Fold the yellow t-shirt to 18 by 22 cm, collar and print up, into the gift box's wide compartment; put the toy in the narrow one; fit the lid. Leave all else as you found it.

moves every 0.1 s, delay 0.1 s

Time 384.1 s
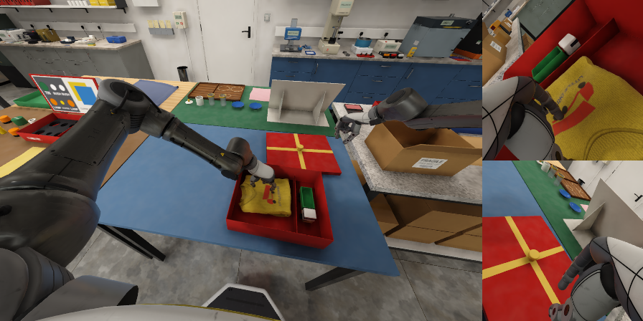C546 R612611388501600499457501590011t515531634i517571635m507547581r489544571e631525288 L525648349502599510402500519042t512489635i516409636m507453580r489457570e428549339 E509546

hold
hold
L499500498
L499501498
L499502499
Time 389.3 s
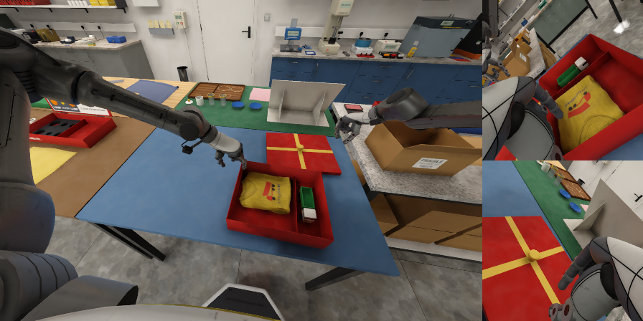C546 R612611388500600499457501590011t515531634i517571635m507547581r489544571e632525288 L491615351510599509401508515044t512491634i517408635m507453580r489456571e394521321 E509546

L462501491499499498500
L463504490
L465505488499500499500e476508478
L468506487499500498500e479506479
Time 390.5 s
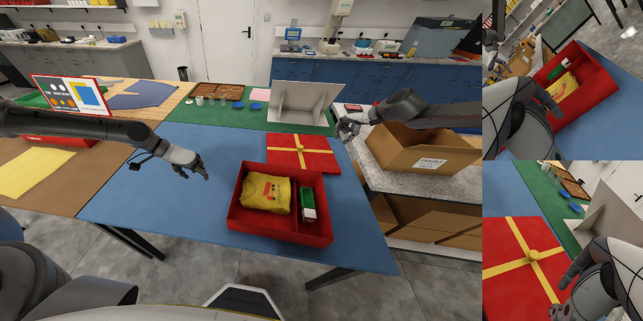C546 R612611389501600499457501590011t515531634i517571635m507547581r489544571e632525288 L459620341516598508402515513044t512491634i517408635m507453580r489456571e367529297 E509546

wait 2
L501499499
hold
L501500499
hold
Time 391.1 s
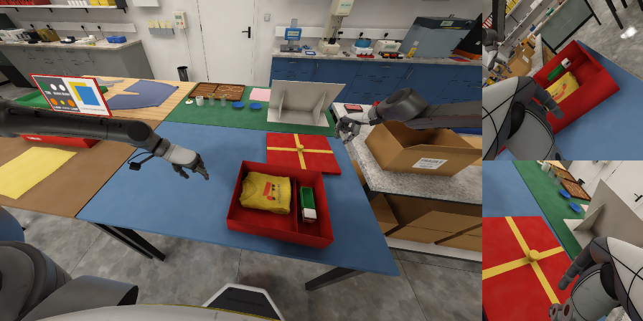C546 R612611389501600499457501590011t515531634i517571635m507547581r489544571e632525288 L459620341516598508402515513044t512491634i517408635m507453580r489456571e368529297 E509546

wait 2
Rt500498501i500502501
Rt498490502i500512503m500501509
Rt496476502i502525503m498515537
Rt495470500i506531500m497539550
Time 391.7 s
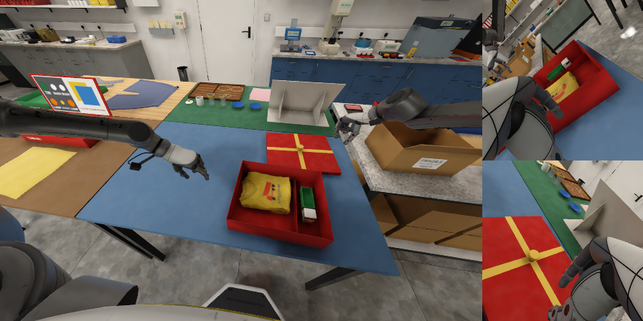C546 R612611389501600499457501590022t514525636i517579638m507547587r489544571e632525288 L459621341516598508402515513044t512491634i517408635m507453580r489456571e368529297 E509546

Rt495470497i507527497m500561541
Ri507517496m502544517 L500499499
Ri504508498m503525502
Rm501511499
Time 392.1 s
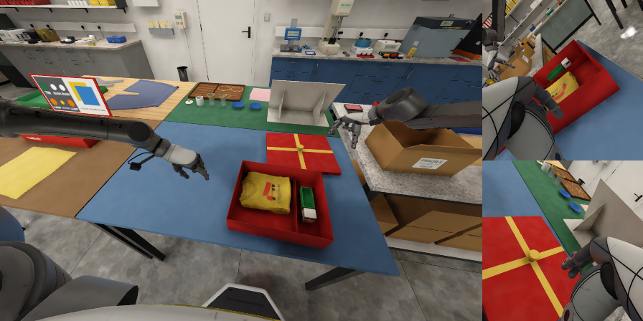C546 R612611389501600499457501590098t509492634i524609636m506604636r489544571e632525288 L459621341516598508402515513044t512491634i517408635m507453580r489456571e368529297 E509546

hold
R497499501t500499500
R493500504500499500500
R488501508500498500500
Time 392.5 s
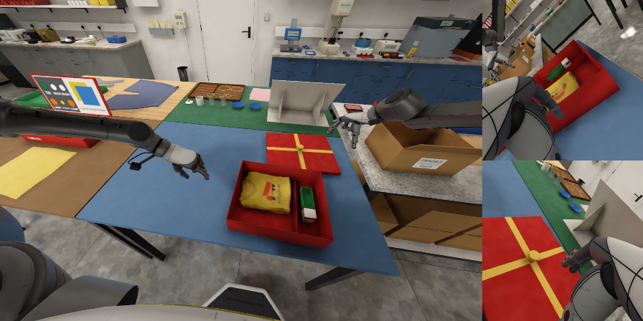C546 R612611389501600499457501590104t509490633i526612635m507613635r489544571e631525289 L459620341516598508402515513044t512491634i517408635m507453580r489456571e368529297 E509546

R483503512500497500500
R480505515501496500500
R477508517501496500500
R476511518500496500500
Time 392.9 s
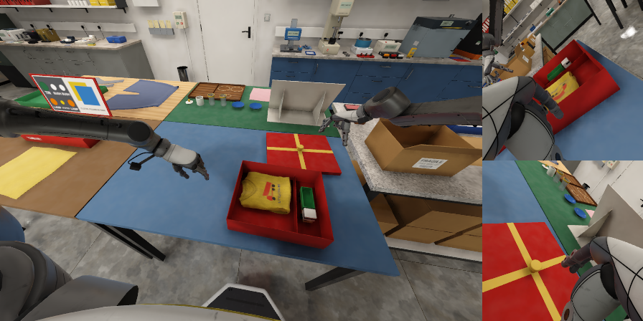C546 R603614396500600499452501587104t509490633i526612635m507613635r489544571e626530296 L459621341516598508402515513044t512491634i517408635m507453580r489456571e368529297 E509546

R477512518501495500500
R479513516501495500500
R480514515501496500500
R481516514501496500500
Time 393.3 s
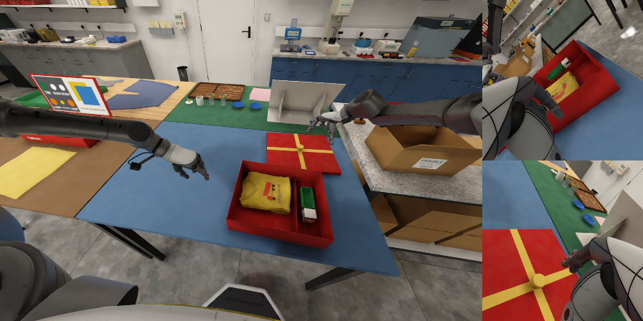C546 R594619403500600499446501584104t509490633i526612635m507613635r489544571e620536303 L459621341516598508402515513044t512491634i517408635m507453580r489456571e368529297 E509546

R482517513501496500500
R482519514501497500500
R482522513501497500500
R486525511
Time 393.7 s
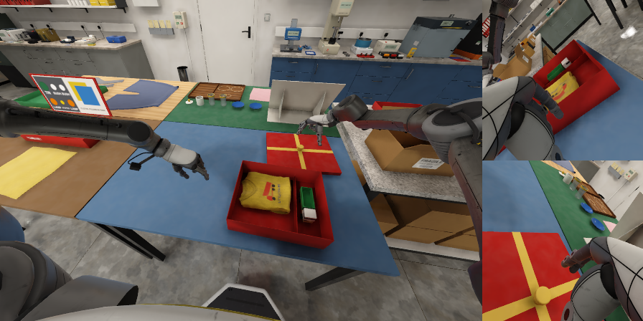C546 R586628410500600500441500581104t509490633i526612635m507613635r489544571e611546309 L459620341516598508402515513044t512491634i517408635m507453580r489456571e368529297 E509546

R491527506500499500500
R496526502500499500500
R499524499
R500520498
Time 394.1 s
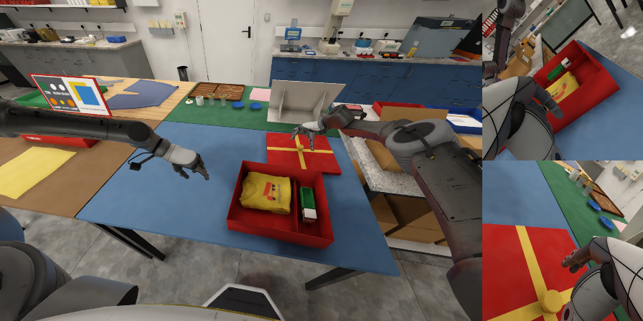C546 R583640413500600499440501580104t509490633i526612635m507613635r489544571e603560313 L459621341516598508402515513044t512491634i517408635m507453580r489456571e368529297 E509546

R500515498
R499510498
R500504497
hold
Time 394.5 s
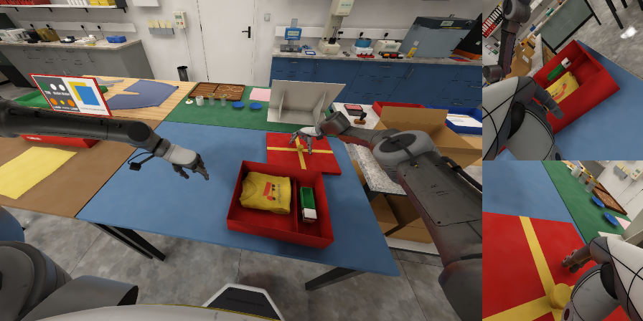C546 R582646413500600499440500580104t509490633i526612635m507613635r489544571e600567313 L459620341516598508402515513044t512491634i517408635m507453580r489456571e368529297 E509546

hold
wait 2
R501498497
hold
hold
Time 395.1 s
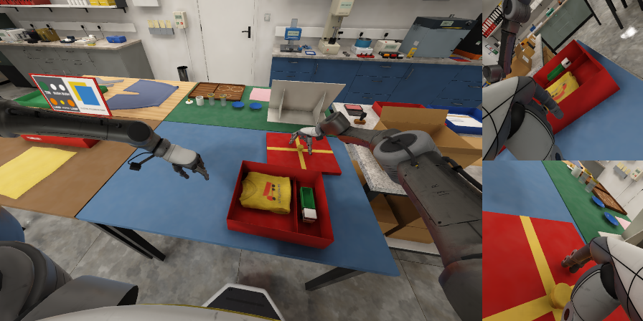C546 R583646413500600500440500580104t509490633i526612635m507613635r489544571e600567313 L459621341516598508402515513044t512491634i517408635m507453580r489456571e368529297 E509546

R501499497
hold
hold
R500499497
R500500497501500500500
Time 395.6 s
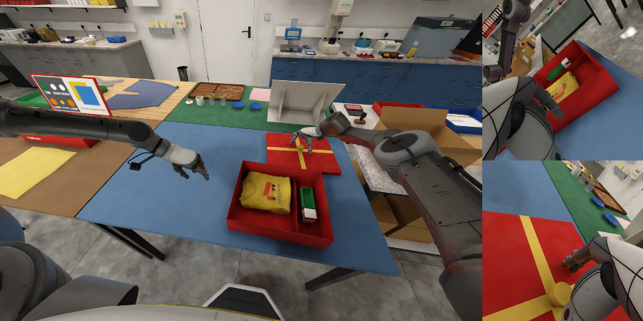C546 R583646413500600500440500580104t509490633i526612635m507613635r489544571e600567313 L459621341516598508402515513044t512491634i517408635m507453580r489456571e368529297 E509546

R500500497
R500500497
hold
hold
hold
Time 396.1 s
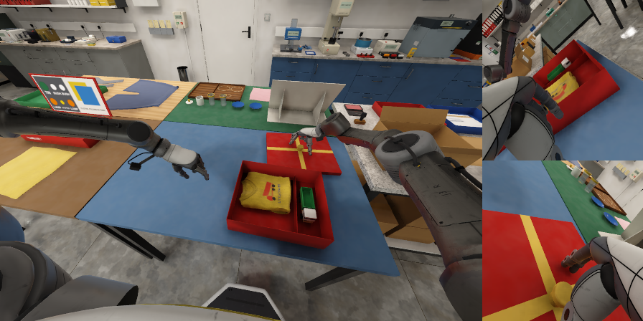C546 R583647413500600500440500580104t509490633i526612635m507613635r489544571e601567313 L459621341516598508402515513044t512491634i517408635m507453580r489456571e368529297 E509546

Rt500503501i500497501m500496501
Rt501505501i500495501m500494501
Ri500496500m500495500
Rt501503500i500497500m500496500
Rt501503500i500497500m500496500
Rt501503500i500496500m500495500
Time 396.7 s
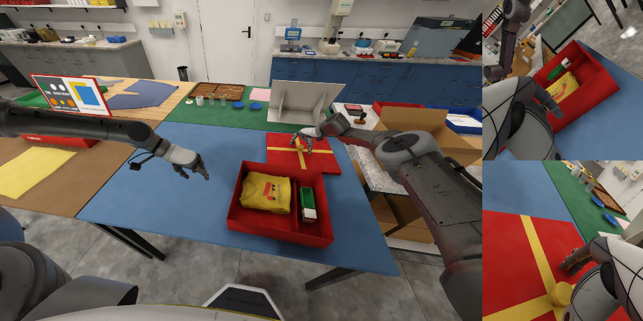C546 R583647413500600500440500580095t510495634i526607636m507607635r489544571e601567313 L459621341516598508402515513044t512491634i517408635m507453580r489456571e368529297 E509546

Rt501504500m500496500
Rt501503500i500497500m500496500
Rt501503500i500496500m500495500
Rt501504500
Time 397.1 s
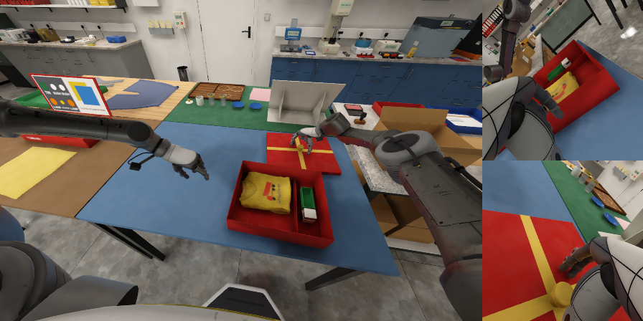C546 R583647413500600500440500580085t510500634i526602636m506601636r489544571e601567313 L459621341516598508402515513044t512491634i517408635m507453580r489456571e368529297 E509546

Ri500497500m500495500
Rt501504500i500497500m500495500
Rt501504500i500496500m500495500
Rm500495500
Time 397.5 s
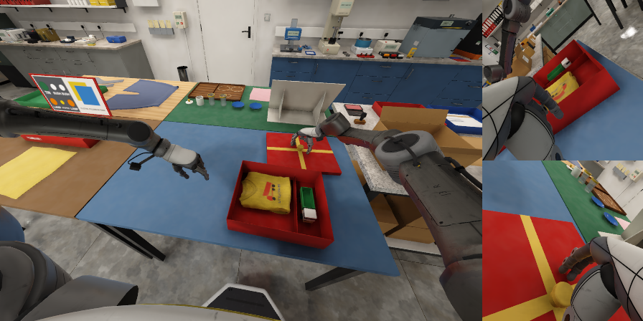C546 R583647413500600500440500580075t511505634i525597636m506594636r489544571e601567313 L459621341516598508402515513044t512491634i517408635m507453580r489456571e368529297 E509546

Rt501504500i500496500m500495500
Rt501504500i500496500m500495500
Rt501504500i500496500m500495500
Rt501504500i500496500m500495500
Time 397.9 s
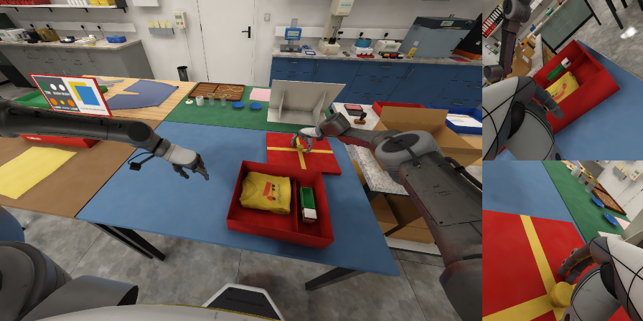C546 R583647413500600500440500580064t512510634i525592636m506588636r489544571e601567313 L459621341516598508402515513044t512491634i517408635m507453580r489456571e368529297 E509546

Rt501504500i500496500m500495500
Rt501504500i500496500m500494500
Rt501504500i500495500m501494500
Rt501504500i500495500m501494500
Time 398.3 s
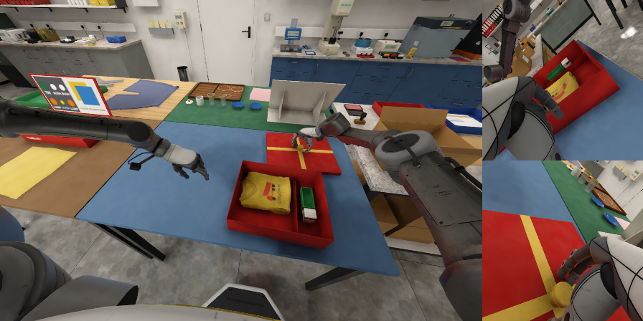C546 R583647413500600500440500580054t513514634i525588636m506581636r489544571e601567313 L459621341516598508402515513044t512491634i517408635m507453580r489456571e368529297 E509546

Rt501504500i500495500m500494500
Rt501504500i500494500m500494500
Rt501504500i500494500m500494500
Rt501504500i500494499m500494499
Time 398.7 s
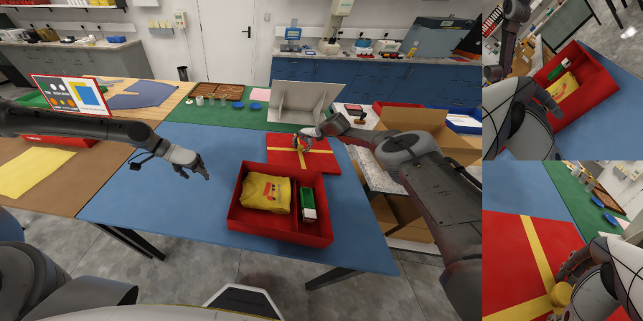C546 R583647413500600500440500580041t513519634i525580636m507573636r489544571e601567313 L459621341516598508402515513044t512491634i517408635m507453580r489456571e368529297 E509546

Rt501504501i500494500m500494500
Rt501504500i500495500m500495500
Rt501505500i500496500m500500499
Rt501506500i500494500m500502499
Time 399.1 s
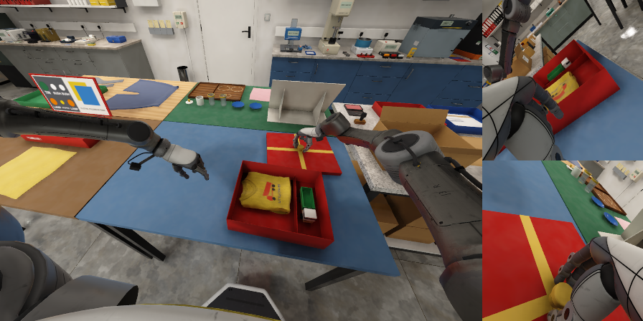C546 R583647413500600500440500580030t514524634i525573636m507568636r489544571e601567313 L459621341516598508402515513044t512491634i517408635m507453580r489456571e368529297 E509546

hold
Rt501505500i500495500
Rt500500499i500494500
Rt500502499i500499499
Rt501513497i499494498m499495498r500500499
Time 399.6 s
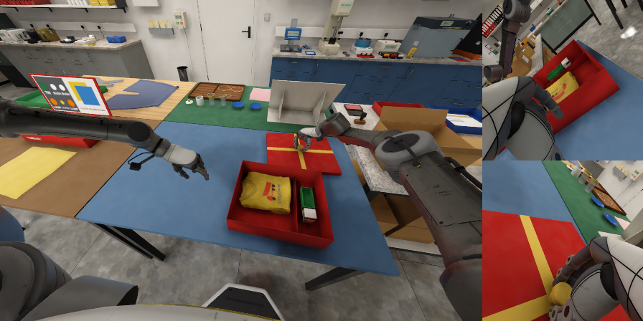C546 R583647413500600500440500580025t515528634i526567636m507570635r489544571e601567313 L459620341516598508402515513044t512491634i517408635m507453580r489456571e368529297 E509546

Rt503525493i498490496m499490496r500500497
Rt503530490i498486495m499487495
Rt502527490i498485495r500500497
Rt502526490m500488495r500500497
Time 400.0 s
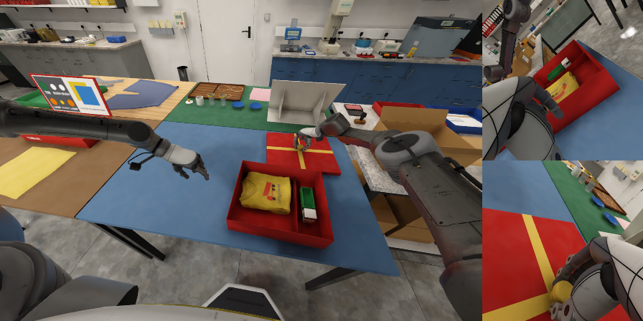C546 R583647413500600500440500580017t516533633i526567635m506567634r489544568e601567313 L459620341516598508402515513044t512491634i517408635m507453580r489456571e368529297 E509546

Rt502525491i497485495r500500497
Rt502525491r500500497
Rt502525491r500501497
Rt502525491r500501497
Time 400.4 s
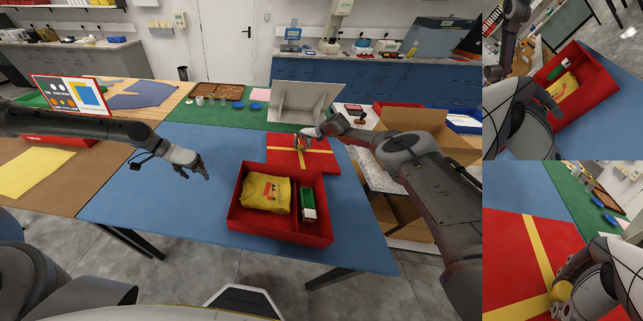C546 R583647413500600501440500580017t516534633i526567635m506567634r489544565e601567313 L459620341516598508402515513044t512491634i517408635m507453580r489456571e368529297 E509546

Rt501525491r500501497
Rt501525491r500501498
Rt501525491
Rt501525491r500502499
Rt501525491
Rt501525491
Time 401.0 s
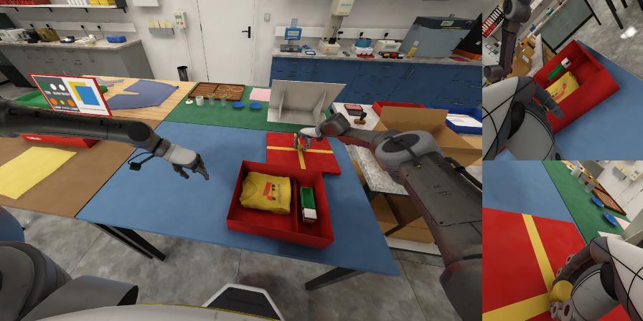C546 R583647413500600501440500580017t516533633i526567635m506567634r489547560e601567313 L459621341516598508402515513044t512491634i517408635m507453580r489456571e368529297 E509546

Rt501525491
Rt501525491
Rt501525491
Rt501525491
Rt501525491
Rt500525491
Rt500525491
Rt500525491
Rt500525491
Rt500525491
Rt500525491i497484494
R500498496t500525491
Rt500525491
Rt500525491
Rt500525491
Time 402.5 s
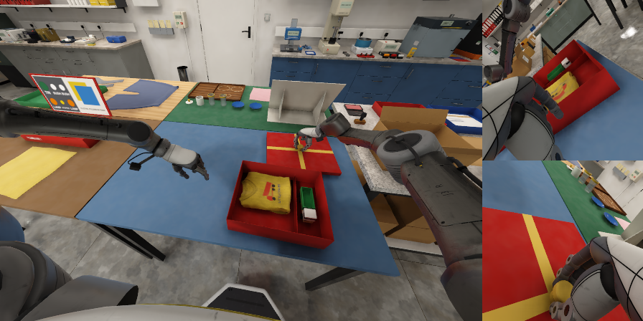C546 R583647413500600501440500580017t516533633i526567635m506567634r489547560e602567313 L459620341516598508402515513044t512491634i517408635m507453580r489456571e368529297 E509546

R500498498t499525491
R500496498t499525491
R500494497t499525491
R500492497t499525491
R500491497t499525491
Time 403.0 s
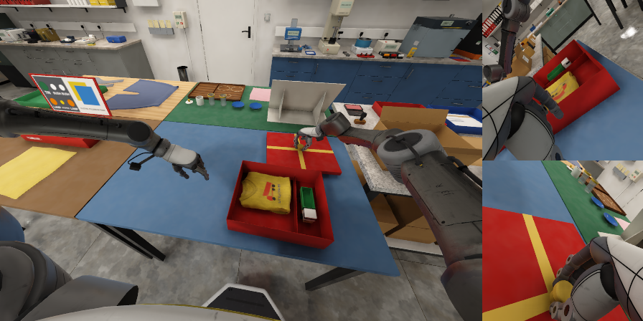C546 R583646413500600501440500580017t516534633i526567635m506567634r489547560e602565313 L459621341516598508402515513044t512491634i517408635m507453580r489456571e368529297 E509546

R500490498t499525491
R500490498t499525491
R500490498500499500500t499525491
R500490498t499525491
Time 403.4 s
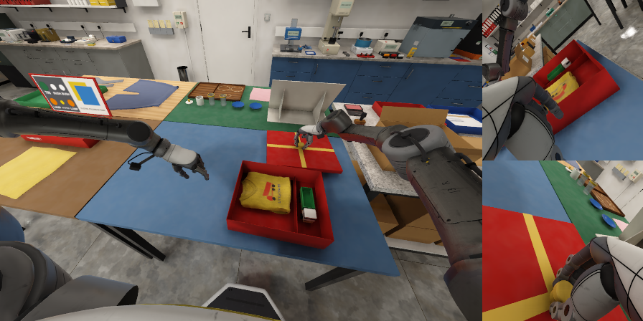C546 R582642413500600500440500580017t516534633i526567635m506567634r489547560e603562313 L459621341516598508402515513044t512491634i517408635m507453580r489456571e368529297 E509546

R500492498t498524491
R500494498t498524491
Rt498524491
Rt498524491
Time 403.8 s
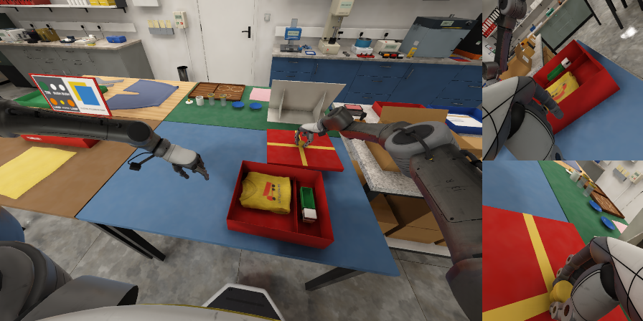C546 R582640413500600500439500579017t516533633i526567635m506567634r489547560e603561313 L459621341516598508402515513044t512491634i517408635m507453580r489456571e368529297 E509546

Rt498524491
Rt498524491
Rt498524491
Rt498524491
R501495497t498524492
R501491497t497524492
R500486497t497524492
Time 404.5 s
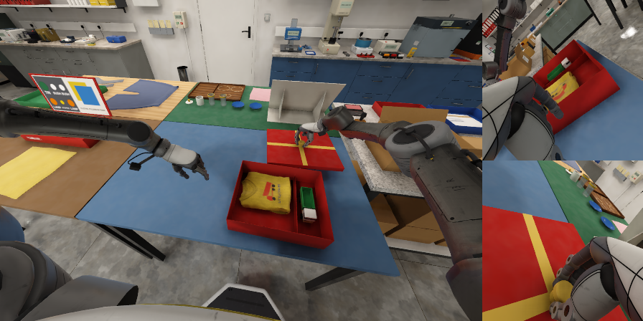C546 R583639413500600500439500579017t516533633i526567635m506567634r489547560e604559313 L459621341516598508402515513044t512491634i517408635m507453580r489456571e368529297 E509546

R500483497t497524491
R501480498499501500500t497525491
R500479498t497525491
R500478498t497524491
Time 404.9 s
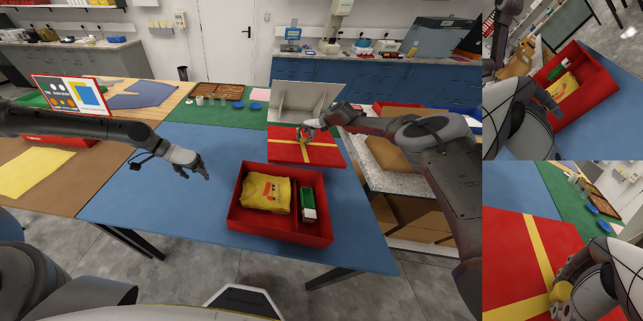C546 R583633413500600500439500580017t516533633i525566635m506567634r489547560e605555313 L459620341516598508402515513044t512491634i517408635m507453580r489456571e368529297 E509546

R501477498t497524491
R500477495t497524492
R497477491t497524492
R493479485500501500500t496524492
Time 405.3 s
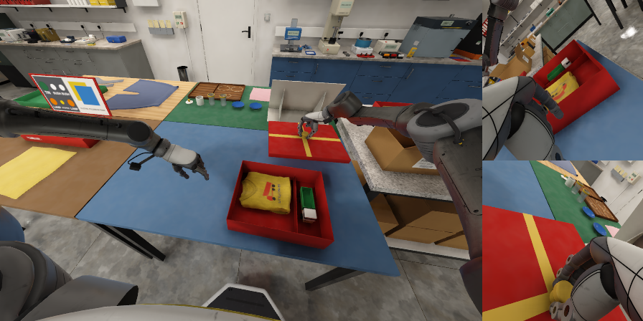C546 R582624412500600500440500580017t516533633i525566635m506567634r489547560e607547312 L459621341516598508402515513044t512491634i517408635m507453580r489456571e368529297 E509546

R489480477t496524491
R486483471500501500500t496525491
R485488470t496525491
R486493471499501501500t496524492
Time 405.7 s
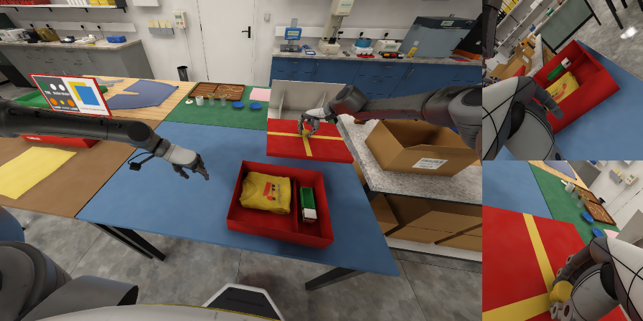C546 R578616404501600500441500581017t516533633i525566635m506567634r489547560e613533306 L459621341516598508402515513044t512491634i517408635m507453580r489456571e368529297 E509546

R486496473499501501500t496524492
R486498474t496524492
R486499474499501500500t496524491
R486498473t496524491
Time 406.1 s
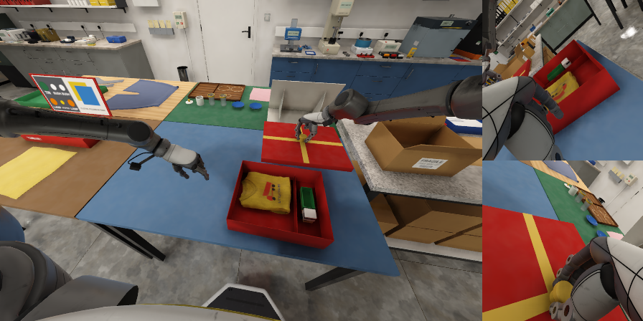C546 R571615392500600500442500581017t516533633i525566635m506567634r489547560e617524302 L459621341516598508402515513044t512491634i517408635m507453580r489456571e368529297 E509546

R485498472500501500500t496524491
R486498472t495524492
R486498473500501500500t495524492m500488495
R485499473499501500500t495524492
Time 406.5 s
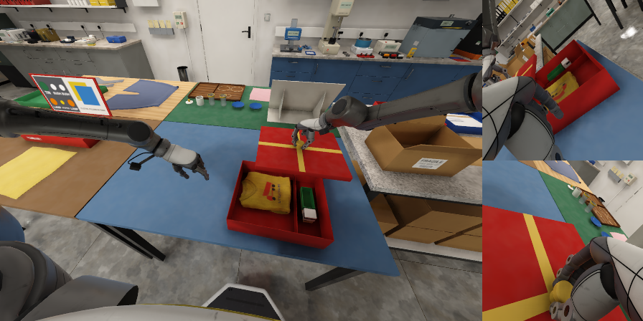C546 R565615381500600500444500583017t516533633i525566635m506567634r489547560e617516299 L459621341516598508402515513044t512491634i517408635m507453580r489456571e368529297 E509546

R485499472499501500500t495524492
R485498472t495524491i498485495
R485498472500501500500t495525491
R485499472t495525491
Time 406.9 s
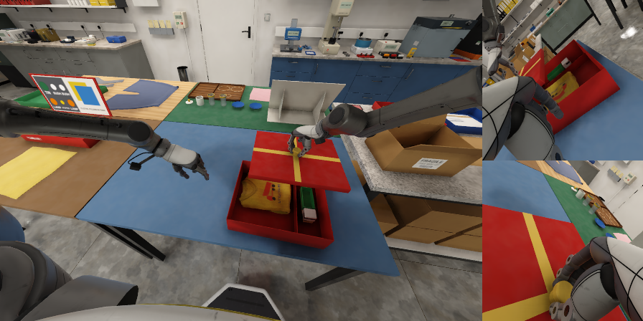C546 R559615369500600500445500584017t516533633i526566635m507567634r489547560e614507297 L459621341516598508402515513044t512491634i517408635m507453580r489456571e368529297 E509546

R486498472499501500500t495524492
R485498473499501501500t495524492e493490499
R485499473t495524492e498495498
R487500472500501500500t495525491e499498499
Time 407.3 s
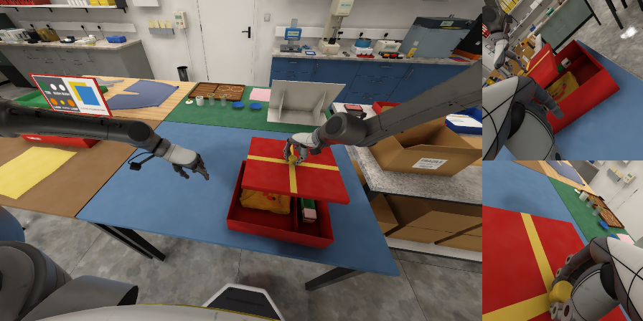C546 R552614357500600500447500584017t516533633i527566635m507567634r489547560e610501296 L459621341516598508402515513044t512491634i517408635m507453580r489456571e368529297 E509546

R487500472t495525491e499499500
R487501474t495525491e498500501
R488502476500501500500t495524492e496501503
R489501478t495524492e499502502
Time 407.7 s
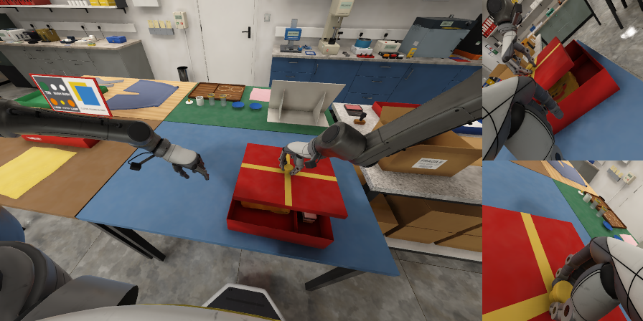C546 R546615346500600500447500585017t516533633i527566635m507567634r489547560e610499295 L459621341516598508402515513044t512491634i517408635m507453580r489456571e368530297 E509546

R490501480t495524492e502505502
R492502482t495525491e504507502
R493501484t495525491e504508502
R494500487t495525491e504508502
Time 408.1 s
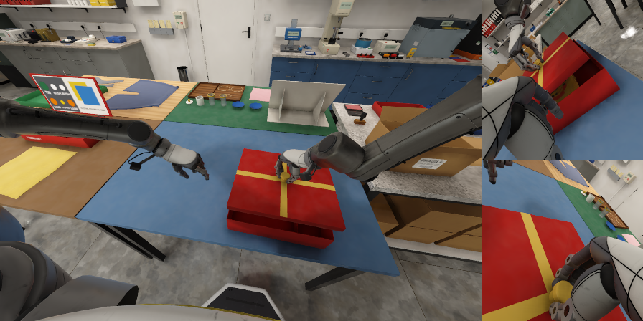C546 R541616337500600500448500586017t516533633i527566635m507567634r489547560e610501296 L459620341516598508402515513044t512491634i517408635m507453580r489456571e368529297 E509546

R496500490t495524492e505508501
R497500493500500500500t495524491e502506502
Rt495524491
R500499498t495524491
